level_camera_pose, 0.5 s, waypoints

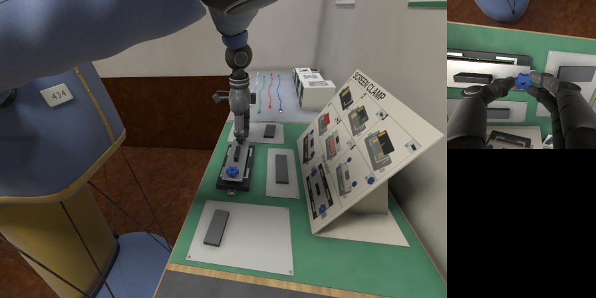R 37 376 682, 1 100 6, 16 -6 99, 22, tips 0 -23 176, 15 23 178, -15 21 177. Camera 445, -3 53 85, 100 6 0
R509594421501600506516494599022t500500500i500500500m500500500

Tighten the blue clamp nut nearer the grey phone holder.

R509594421501600506528494596008t500519492i500483494m500489496
